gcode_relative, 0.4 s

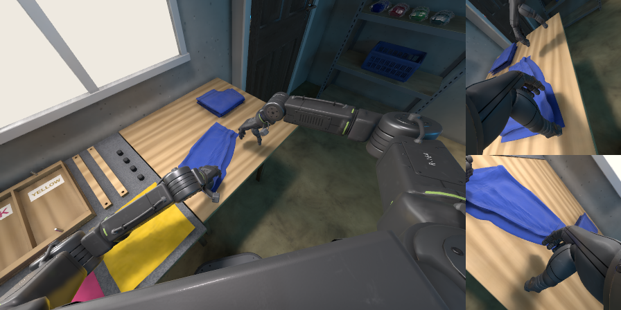R 554 -175 87, -9 -10 -99, 69 71 -14, 70, tips 12 -2 104, 18 81 105, 3 81 105, -11 81 102, -23 81 89. L 397 -3 61, -3 -6 -100, -87 49 0, 69, tips 12 2 104, 18 -80 105, 3 -80 105, -11 -81 102, -23 -81 89. Base. Head -11 54. Camera 125 -16 606, 57 -12 -81, -20 -98 0

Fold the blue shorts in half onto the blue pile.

T1 G91 G1 X-3.6 Y12.7 Z1.2 A1.0 B-0.6 C-8.8 S67.5
T1 M100 (thumb) 0.0 1.0 0.0
T1 M100 (little) -0.1 -1.1 1.0
T2 G91 G1 X42.6 Y11.5 Z9.0 A-0.5 B0.2 C-3.7 S65.7
T2 M100 (thumb) 0.0 -1.7 0.0
T2 M100 (ring) 0.0 1.1 0.0
T2 M100 (little) 0.0 1.7 1.0
